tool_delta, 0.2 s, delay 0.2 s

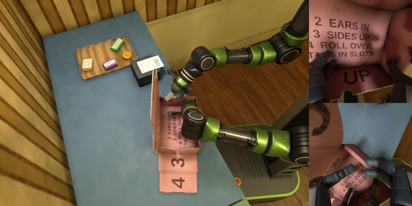R 56 846 532, -24 97 1, 72 17 67, 19, tips 0 -20 129, 12 19 130, -12 15 127. L 114 885 454, 2 96 27, 3 -27 96, 123, tips 0 71 145, 12 -73 145, -12 -65 147. Base. Camera 921, -3 86 52, 100 3 0

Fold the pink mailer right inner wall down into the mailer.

R504496489502501500564t500476515i500527515m500554518 L495490511493498501464t500480501i500523502m500519500 B500500500
